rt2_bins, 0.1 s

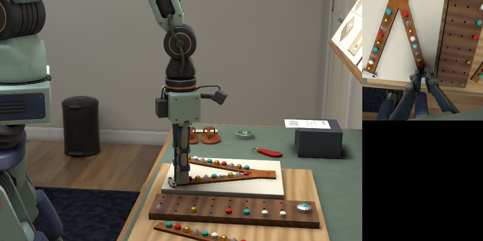R 364 -208 57, 1 -1 -100, 3 -100 1, 11. Base. Camera 119 -1340 498, 20 94 -27, 98 -21 0

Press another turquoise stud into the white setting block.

0 128 128 128 128 128 128 255 128 128 128
